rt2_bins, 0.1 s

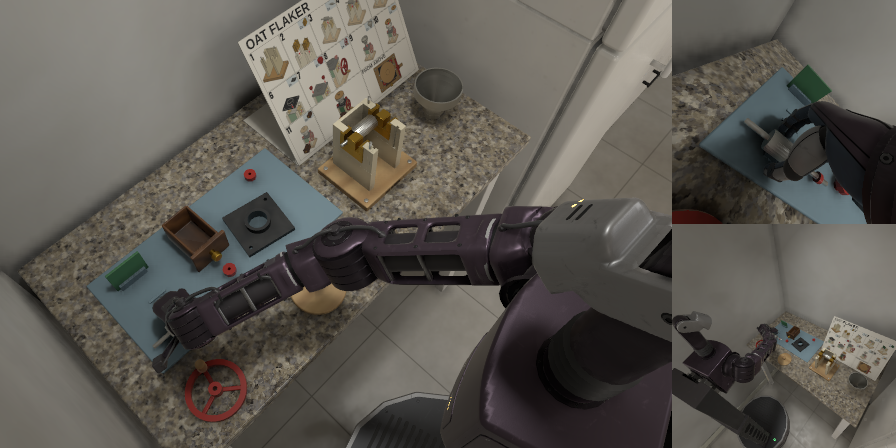R 601 60 26, 0 0 -100, 96 -26 0, 47, tips 13 10 105, 20 69 105, 6 69 105, -8 34 56, -18 33 50. Base. Camera 179 218 1001, 24 -44 -87, -88 -48 0

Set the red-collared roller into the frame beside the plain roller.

0 128 128 128 128 128 128 113 128 130 128 128 126 128 128 126 128 128 128 128 128 128 128 128 128 128
